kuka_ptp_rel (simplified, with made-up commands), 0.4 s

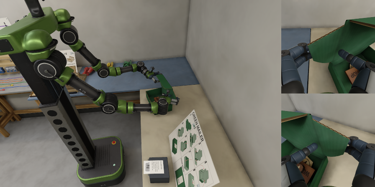R joints 3 30 50 75 -76 8, 771 -82 156, 78 50 -38, 54 -84 0, 48, tips 0 -33 130, 12 32 131, -12 32 130. L joints 11 19 68 74 -73 16, 741 179 155, 87 -32 -38, -34 -94 0, 48, tips 0 33 129, 12 -32 131, -12 -32 131. Torso joints 749. Base. Camera 458 -985 992, 5 77 -63, 99 -14 -10

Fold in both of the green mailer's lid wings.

R: PTP_REL {A1 -5.88, A2 -7.87, A3 12.28, A4 -2.80, A5 19.36, A6 11.42}
L: PTP_REL {A1 -7.07, A2 -5.45, A3 7.56, A4 -5.53, A5 20.50, A6 10.86}
